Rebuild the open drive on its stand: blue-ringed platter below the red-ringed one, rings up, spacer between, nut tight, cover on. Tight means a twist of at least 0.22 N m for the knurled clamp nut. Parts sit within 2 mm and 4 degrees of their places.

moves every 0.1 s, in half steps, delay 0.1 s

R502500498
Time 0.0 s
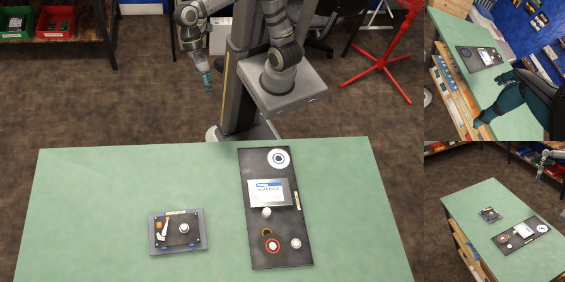C559 R499734450500600500541500409080t513490603i518589604m503590605e551690516

hold
Re509490487
hold
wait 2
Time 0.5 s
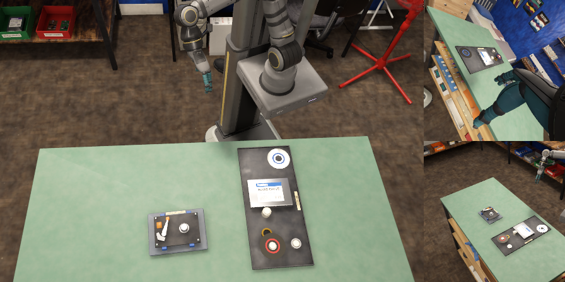C559 R499734450500600500541500409080t513490603i518589604m503590605e551689515

hold
hold
B500499499
B501493494
B503481485
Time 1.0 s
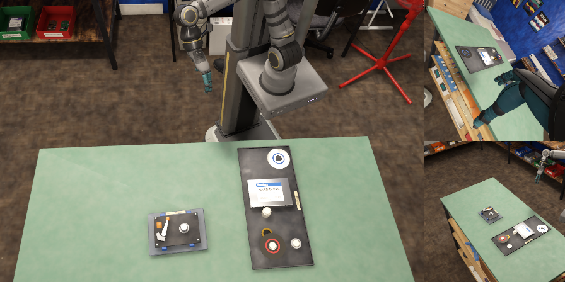C559 R499734451500600500541500409080t513490603i518589604m503590605e552689514

B505468474
B507457465
R496500496 B508448458
B508441452
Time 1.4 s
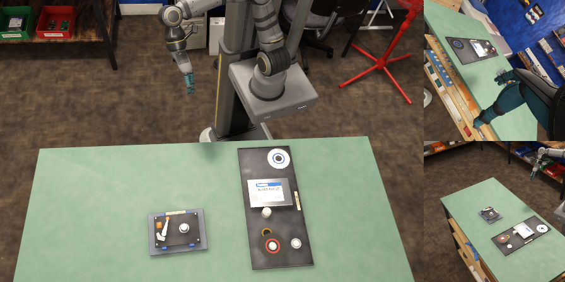C559 R482734448500600500533500406080t513490603i518589604m503590605e542689509

B508437448
B508435447
B508437449
B508442452
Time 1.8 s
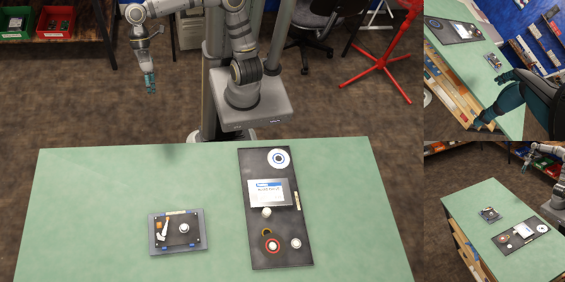C559 R451734449500600500519500402080t513490603i518589604m503590605e520689500

B507449458
B506458466
B505469475
B503482485
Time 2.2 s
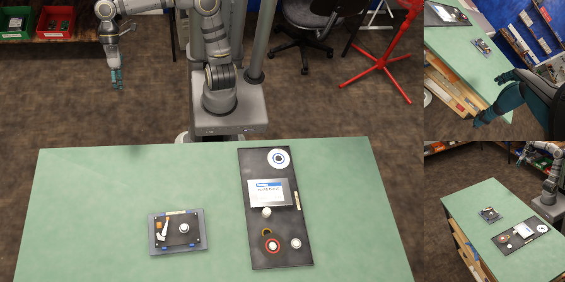C559 R427734452500600500507500400080t513490603i518589604m503590605e500689495

hold
hold
hold
hold
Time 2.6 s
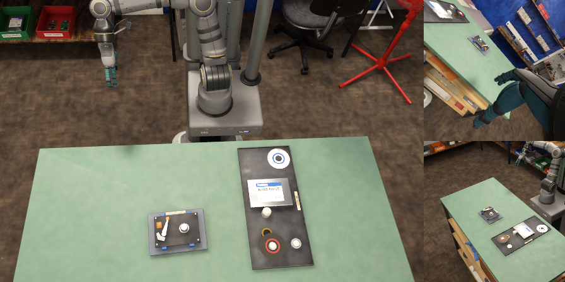C559 R424734453500600500505500400080t513490603i518589604m503590605e496689494

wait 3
Rm500497500
Ri498500500m500480498
Ri496500500m501457483
Ri495500500m502452463
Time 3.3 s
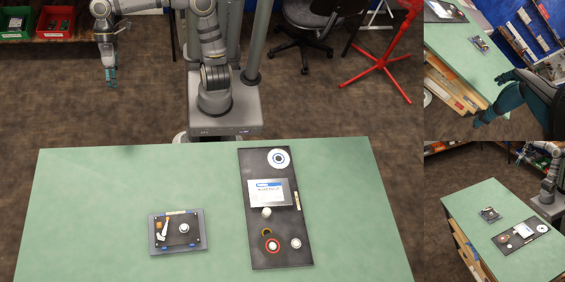C559 R424734453500600500506500400080t513490603i518589604m503585605e496689494

Rm501468462
Rm501487475
hold
Rm500499495
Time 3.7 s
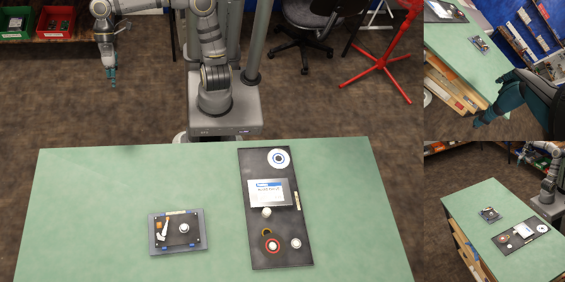C559 R424734453500600500506500400060t513490603i513587604m505538567e496689494

R502500496t500501501i500498501
R515506486500494500500t500507501i500493500
R535512470500486500500t500510499i500488493
R561522451500476500500t500512494i500488490
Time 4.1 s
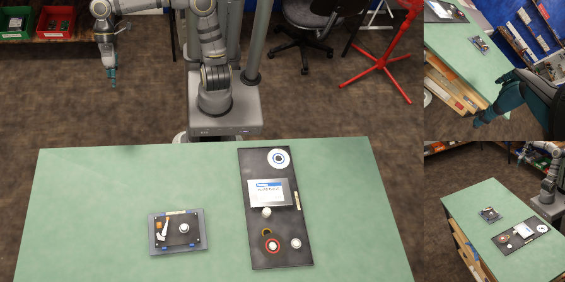C559 R425734453500600500506500400058t513491604i513585605m505537563e497689494

R584530437500468500500i500489487
R599536429500462500500i500492492
R607536426500458500500t497500492i500497495
R611538428500456500500i500498498e531498505
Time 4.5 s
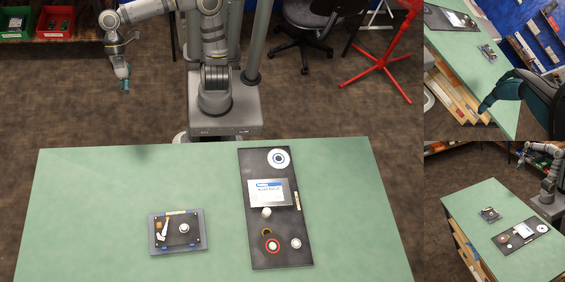C559 R437739444500600500522500403032t514508605i513569593m505537563e502688494

R615538427500456498500t499500487e526498501
R617538431500456498500i500499500e524496497
R619538433500454498500t500503495e520496496
R620538437500454498500t500504497e514498498
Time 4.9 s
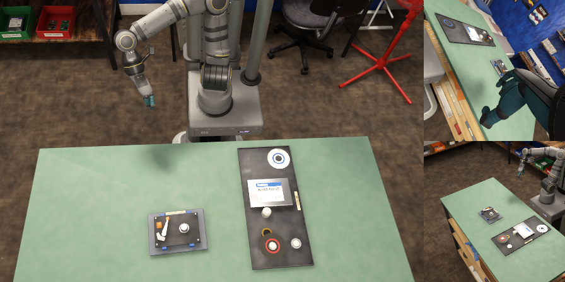C559 R456745432499600500546500411032t513508593i513567591m505537563e507688495

R622538440500456500500t500502500i500497500e513496493
R625538444500458498500t500499500i500499500e510498495
R625538448500460498500t500502500
R626538452500460498500t500502499i500501500
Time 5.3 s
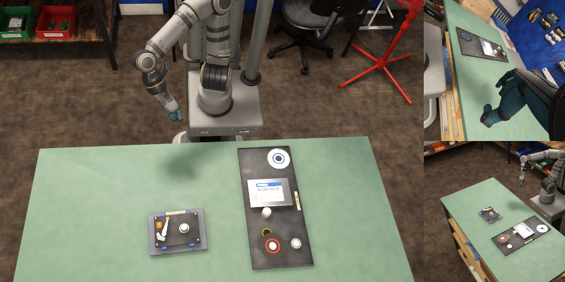C559 R476751422499600500567501426028t513510592i513565591m505537563e509687494

R628536456498460498500
R630536460498460498500
R631534466498460498500
R631534470500460498500
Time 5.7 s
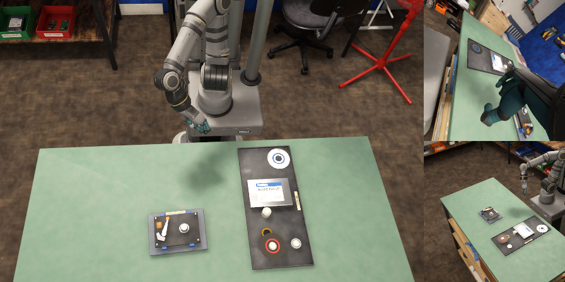C559 R498758415499600500582501443027t513512591i513566591m505537563e507687494

R632532472500460498500
R634532475500460498500
R637534479498460498500
R637534483498460498500
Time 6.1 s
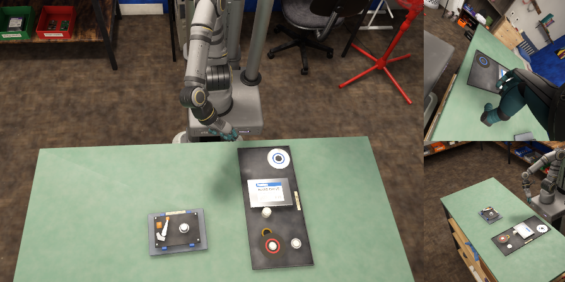C559 R520764410499600501593501464027t513512591i513566591m505537563e503685487

R637534483498458498500
R637532481500458498500
R635532481500458498500
R623536483500462498500
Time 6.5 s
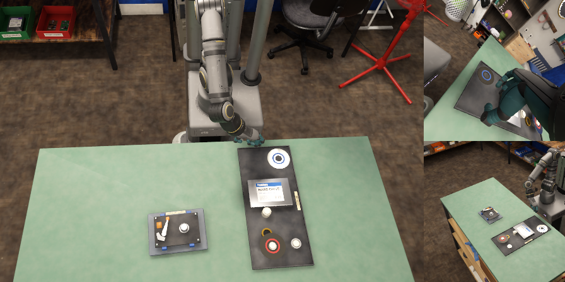C559 R542769407499600500599501487027t513512591i513566591m505537563e504681473

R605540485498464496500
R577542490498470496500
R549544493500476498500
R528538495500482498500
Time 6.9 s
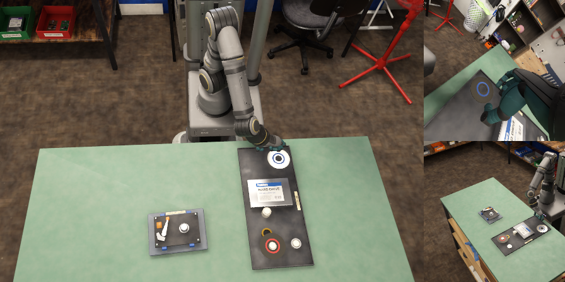C559 R561776405499600500600501509027t513512591i513566591m505537563e513680457

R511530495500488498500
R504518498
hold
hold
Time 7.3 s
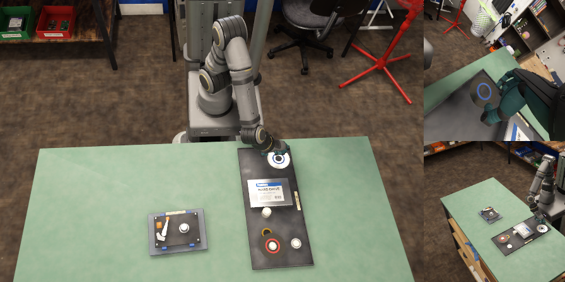C559 R564782405500600500599500517027t513512591i513566591m505537563e518682451

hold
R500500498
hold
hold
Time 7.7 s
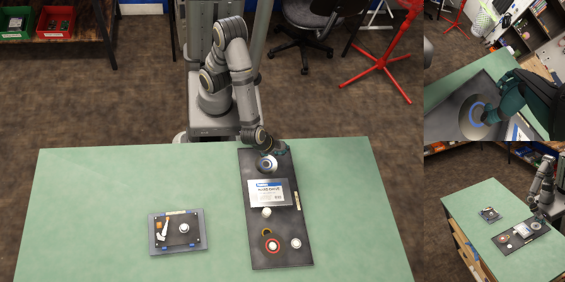C559 R564782405500600500599500517027t513512591i513566591m505537563e518682450

hold
R496484498
R489472495
R472468487
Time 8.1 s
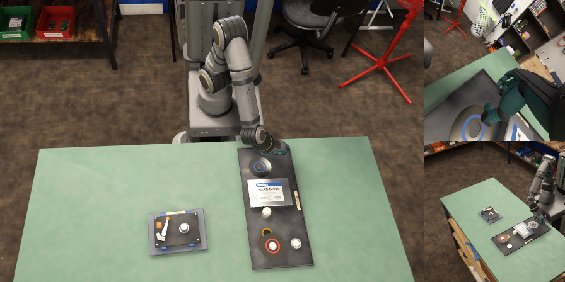C559 R564781404500600500599500517027t513512591i513566591m505537563e518682451

R453478479
R441496472
R438510470
R453524479
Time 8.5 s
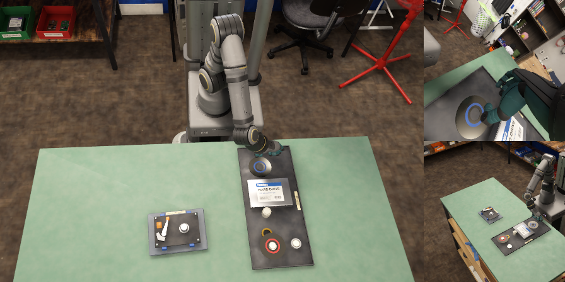C559 R557778401500600500599500517027t513512591i513566591m505537563e516681452

R470530487
R487528493
R494522497
hold
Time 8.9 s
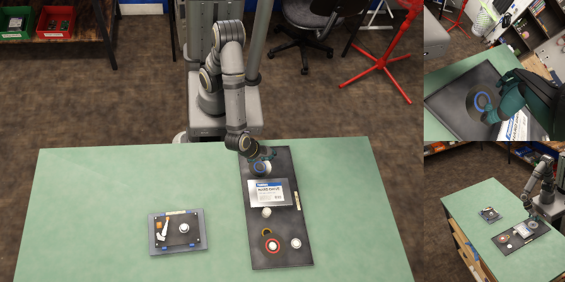C559 R552783399500600500599500517027t513512591i513566591m505537563e517682448

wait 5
R498500498
hold
hold
R498482498
R498466496500498500500
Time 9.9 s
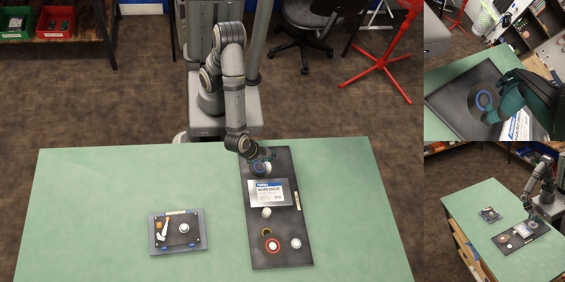C559 R552784399500600500599500517027t513512591i513566591m505537563e517683447

R495460492500492500500
R491470487500482500500
R484482480500472500500
R479494474500464500500
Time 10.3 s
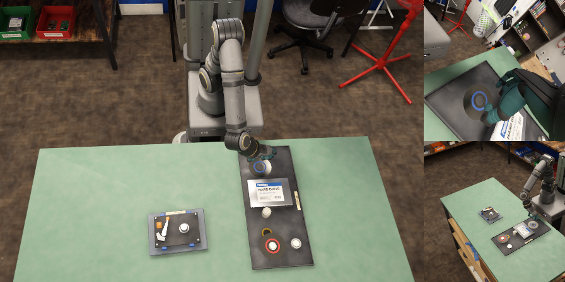C559 R551778398500600500598500521027t513512591i513566591m505537563e516682449

R479506474500458500500
R481516476500456500500
R488522483500456500500
R493524491500460500500
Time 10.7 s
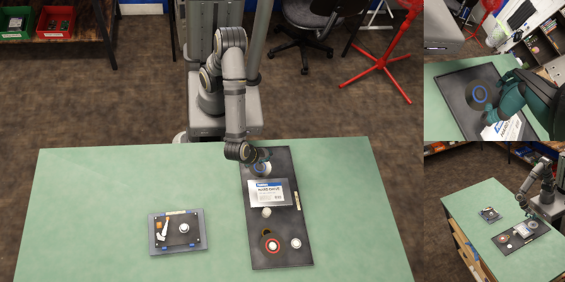C559 R548779394500600500590500543027t513512591i513566591m505537563e519685442

R498522496500468500500
R498518498500474500500
R498512498500482500500
R498508498500488500500
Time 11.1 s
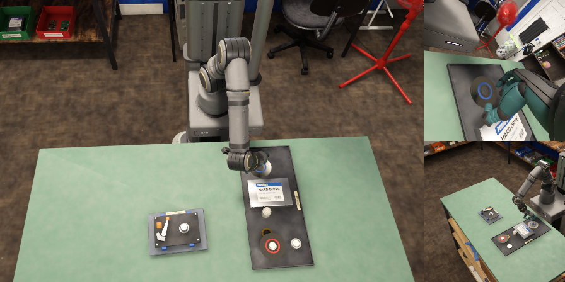C559 R548782393500600500580500560027t513512591i513566591m505537563e522688436

R500504500500494500500
R500502500
hold
hold
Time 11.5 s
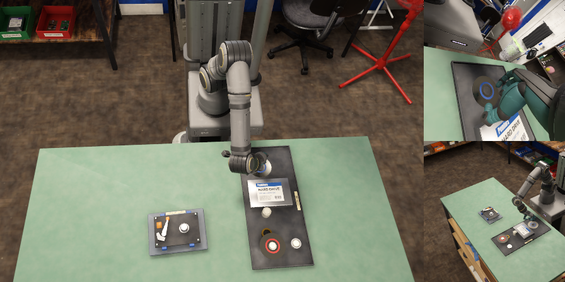C559 R548784393500600500576500564027t513512591i513566591m505537563e522688434

R498510500
R498522500
R498532500
R500532498
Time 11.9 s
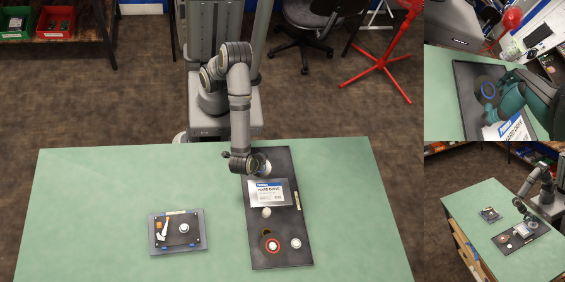C559 R548786393500600500576500565027t513512591i513566591m505537563e522689434

R500530498
R500526500
R498522500
R498518500
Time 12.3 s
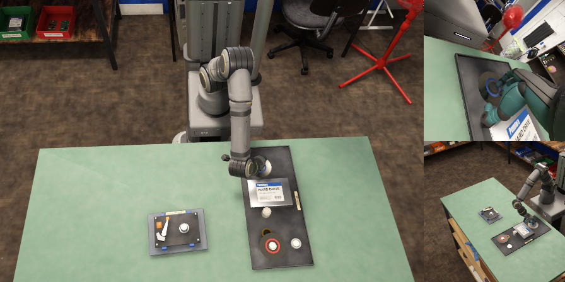C559 R548791393500600500576500565027t513512591i513566591m505537563e523691431

R498514498
R500510498
R500506498
R500504500
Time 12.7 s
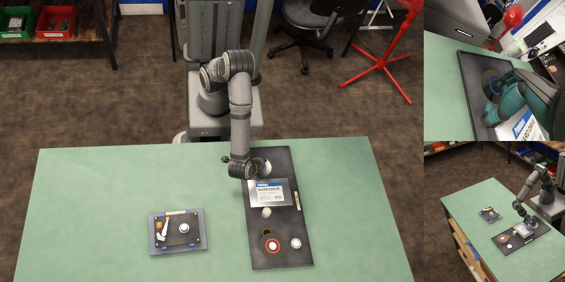C559 R548793392500600500576500565027t513512591i513566591m505537563e524692429

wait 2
Rt501505500i501495501
hold
R498500500
Ri500495500
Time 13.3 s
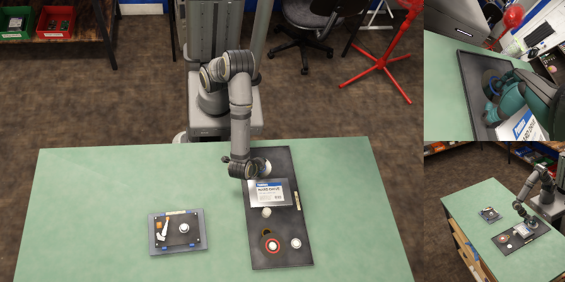C559 R548793393500600500576500565022t513515591i514563591m505537563e524692429

Rt500501500i500495500
Ri500495500
Rt499496500i500495500
Ri501495500
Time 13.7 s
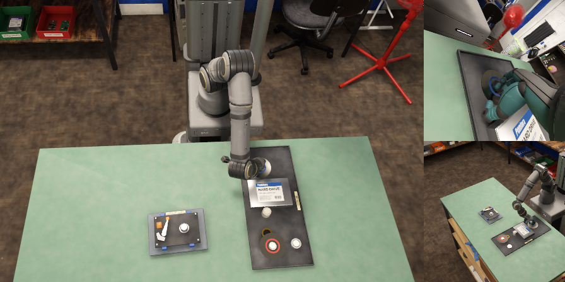C559 R548794393500600500576500564017t514517591i514558591m505537562e524692429

Ri501495500
Ri500495500
Ri500495500
Ri500495500
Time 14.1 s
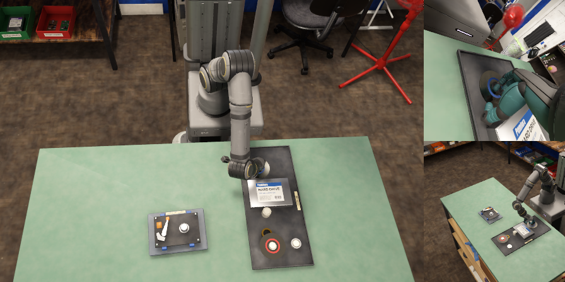C559 R548794393500600500576500564018t513513591i515552591m505537562e524692429

Ri500495500
R500502498t500501500i500499500
Rt501505499i501498498m500500499
R498502498t501506499m500500497
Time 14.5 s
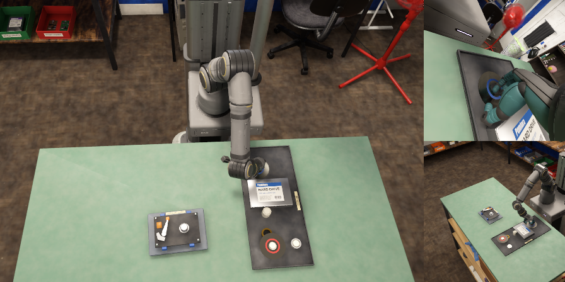C559 R548793393500600500576500564018t513513591i515549592m505537562e524692429

Ri501497498
Rt500503499m500500497
Rm500500497
hold
hold
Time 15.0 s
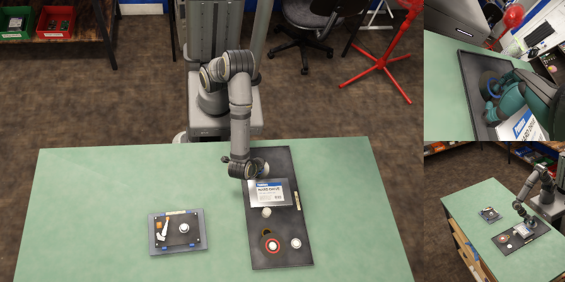C559 R547793392500600500576500564016t513516591i516552592m505537558e524692429

R500496500m500500497
R500490500
R500478500
R498468500
R498460500
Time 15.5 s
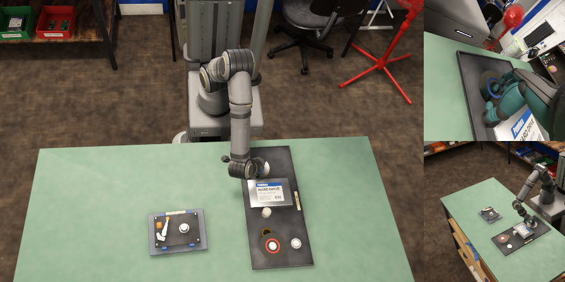C559 R548792392500600500576500564016t513516591i516552592m505537555e524691430

R498456500
R500454500
R500454500
R498454498
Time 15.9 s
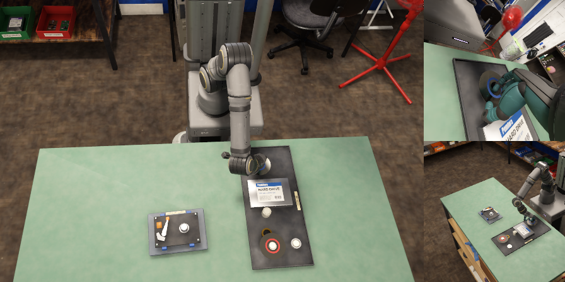C559 R548785393500600500576500564016t513516591i516552592m505537555e522689433

R493454495
R487458489500504500500
R478462482500508500500
R458472468500518500500
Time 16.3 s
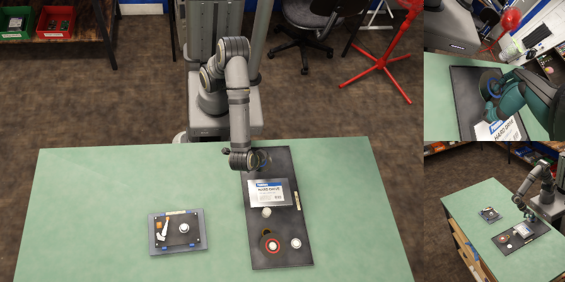C559 R547778392500600499577500564016t513516591i516552592m505537555e520687437

R439478452502526500500
R418484434502536500500
R405488424502542500500
R397490419500546500500
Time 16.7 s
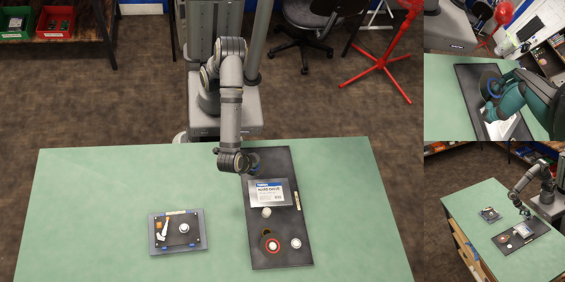C559 R538773385500600500585500553016t513516591i516552592m505537555e518687436

R392492417500546500500
R390494415498546500500
R390498415500546500500e476536448
R392500415500548502500
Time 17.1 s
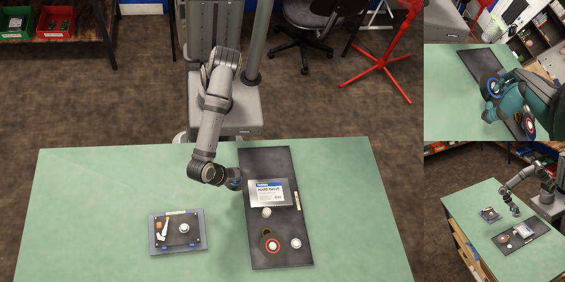C559 R521772371500600501596499529016t513516591i516552592m505537555e514691428

R392502415500548502500
R392504415498546500500
R392506415498546500500
R394510417498546500500
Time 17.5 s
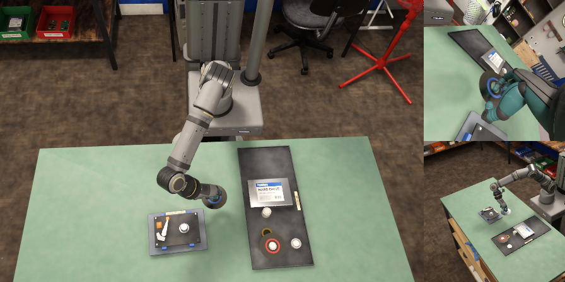C559 R503772357500600501600500502016t513516591i516552592m505537555e508699419

R403512422498544500500
R421518436498540500500
R440522452498532500500
R463528470498526500500
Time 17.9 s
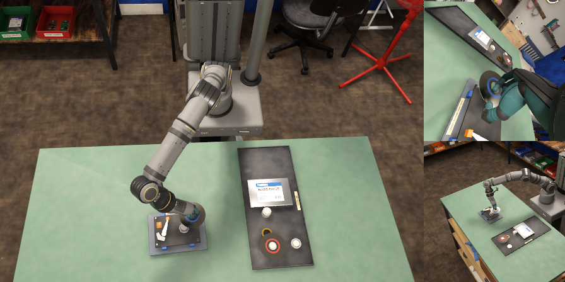C559 R486774344500600501597500477016t513516591i516552592m505537555e499709411

R478530480498520500500
R489528489500516500500
R495524494500510500500
R498514498500506500500
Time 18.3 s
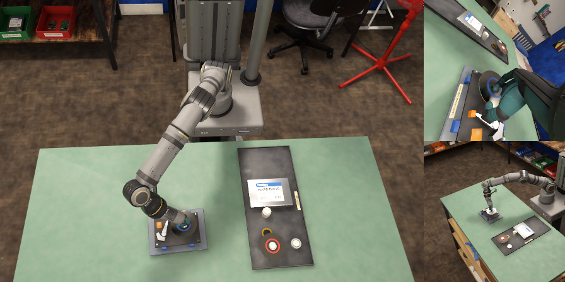C559 R481779339500600501593500464016t513516591i516552592m505537555e496713409

R500506500
hold
hold
R500500500
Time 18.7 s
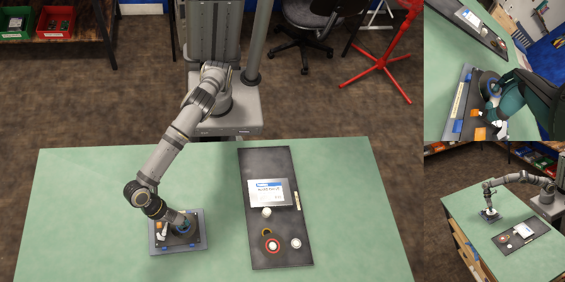C559 R481781339500600501592500461016t513516591i516552592m505537555e496713409

Rt501502499i500495498m500501499
hold
hold
R502500500501500506500
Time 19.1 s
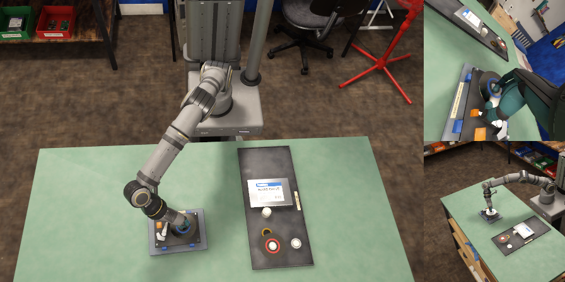C559 R481781339500600501592500462017t513516591i515552592m505538554e496713409

R502500498501500510500
R504500498501500512500
R504500498501500512500
hold
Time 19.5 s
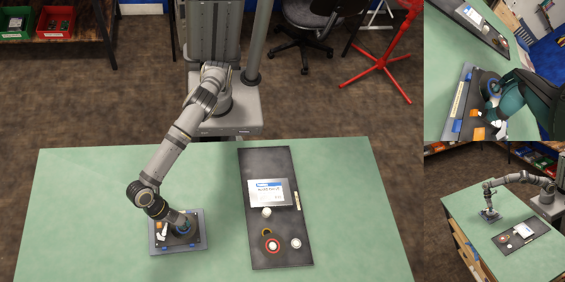C559 R481781339495600501592505462017t513516591i515552592m505538554e498713409

R502500500501500506500
R500502500
R500504500
hold
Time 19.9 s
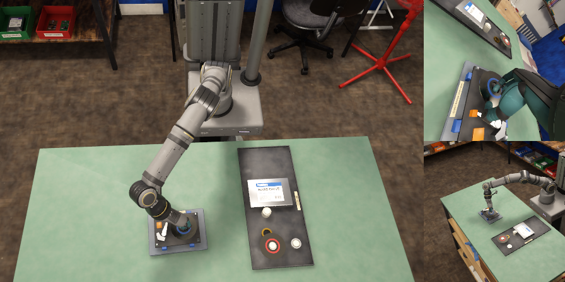C559 R481781339492600502592508462017t513516591i515552592m505538554e499712409

Ri501496498
Rt500501500i500499500
Rt500499500i500501500
Rt500498500
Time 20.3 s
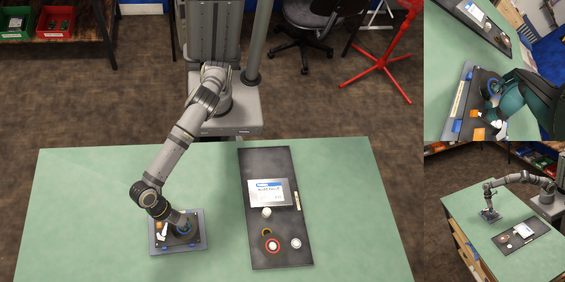C559 R481782339492600502592508462017t513516591i515552592m505538554e499712409

Rt500497500i500502500
Rt499494500i499511500m500499503
Rt498496500i499512500m500500505
Rt500499499i499510499m500500505
